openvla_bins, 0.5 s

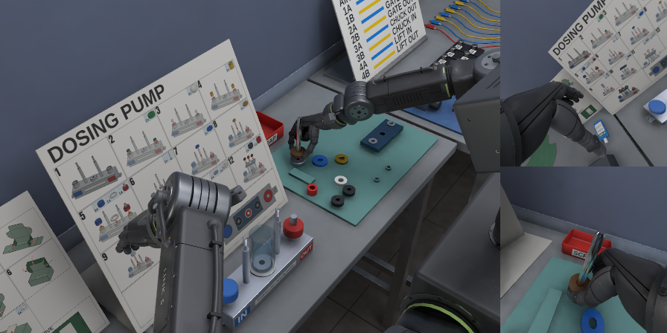R 119 -41 1384, -31 87 38, -66 -49 58, 20, tips 13 17 105, 12 62 105, 6 36 54, -8 34 49, -18 33 44. L -126 131 813, 2 75 66, 76 41 -50, 81, tips 13 10 103, 18 -89 104, 3 -90 105, -11 -90 102, -24 -88 86. Base. Camera 934, -2 -75 -66

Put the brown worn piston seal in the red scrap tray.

127 82 87 128 128 128 15 128 128 128 128 128 128 128 129 128 128 129 128 128 129 128 128 128 128 128 128 128 255 128 128 128 128 128 128 128 128 128 128 128 128 128 128 128 128 128 128
